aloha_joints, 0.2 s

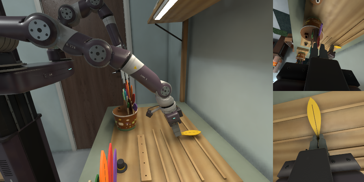R joints -7 91 12 28 -4 30 10, 659 -121 46, 31 1 -95, 1 -100 0, 8. L joints 9 34 20 109 66 33 31, 433 135 241, 11 -48 -87, 98 20 1, 9. Torso joints 887. Base. Camera 474 -621 413, 2 96 -30, 100 -5 -6
[0.155, 0.595, 0.352, 1.901, 1.150, 0.571, 0.545, 0.10, -0.126, 1.596, 0.218, 0.481, -0.067, 0.530, 0.172, 0.08, 0.887, 0.000, 0.000, 0.000]

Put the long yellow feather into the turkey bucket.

[0.184, 0.537, 0.332, 1.927, 1.044, 0.595, 0.477, 0.26, -0.138, 1.323, 0.398, 0.655, -0.046, 0.385, 0.149, 0.00, 0.887, 0.000, 0.000, 0.000]
